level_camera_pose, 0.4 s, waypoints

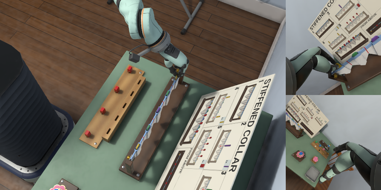R -358 520 76, 0 100 0, 88 0 -48, 81, tips 13 -10 103, 18 89 104, 3 90 105. L 101 766 466, 11 99 -4, -92 12 36, 0, tips 12 -35 104, 14 -46 105, 5 -38 52. Camera 904, 0 89 46, 100 0 0
R411630269500600500588500452081t500500500i500500500m500500500 L525692367511599496408512536000t500500500i500500500m500500500

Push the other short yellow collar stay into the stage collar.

L525693367t502493498i502508497
